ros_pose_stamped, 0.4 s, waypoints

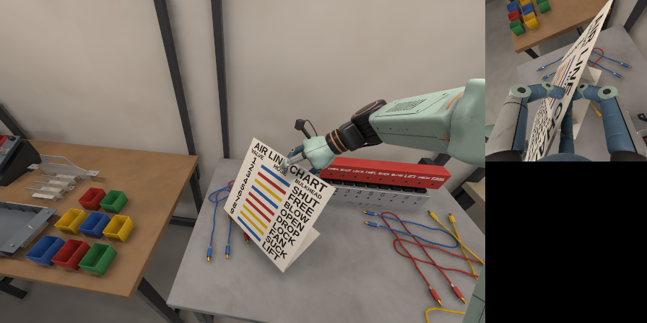R 494 159 1156, 7 68 -73, 63 -59 -50, 0, tips 0 -10 132, 5 5 132, -5 5 132. Base. Camera 54 222 1561, 75 11 -66, 14 -99 0
pose: {position: {x: 0.4936, y: 0.1591, z: 1.1561}, orientation: {x: -0.880, y: -0.302, z: -0.152, w: 0.334}}
gripper: {position: 0.0000}
thumb: {thumb_x: 0.0000, thumb_y: -0.0100, thumb_z: 0.1321}
index: {index_x: 0.0052, index_y: 0.0046, index_z: 0.1318}
middle: {middle_x: -0.0054, middle_y: 0.0046, middle_z: 0.1321}
base: {forward: 0.0000, left: 0.0000, turn_left: 0.000}

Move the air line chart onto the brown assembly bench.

pose: {position: {x: 0.5493, y: 0.3079, z: 1.1585}, orientation: {x: -0.918, y: -0.141, z: -0.211, w: 0.304}}
gripper: {position: 0.0142}
thumb: {thumb_x: 0.0000, thumb_y: 0.0076, thumb_z: 0.1178}
index: {index_x: -0.0166, index_y: -0.0095, index_z: 0.1081}
middle: {middle_x: 0.0166, middle_y: -0.0096, middle_z: 0.1079}
base: {forward: 0.0000, left: 0.0001, turn_left: 0.000}
